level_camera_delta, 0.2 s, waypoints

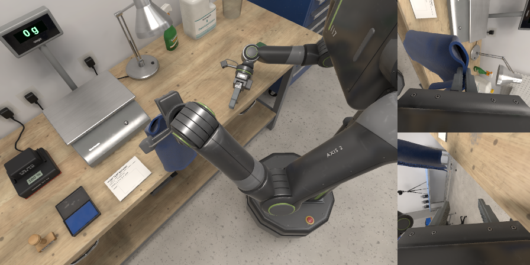R 74 758 577, -38 50 -78, 6 86 51, 60. L -121 496 360, -41 67 62, -36 -74 56, 5. Camera 1743, -7 85 51, 100 8 0

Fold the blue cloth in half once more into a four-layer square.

R500500500501500499500 L500499499500500500496
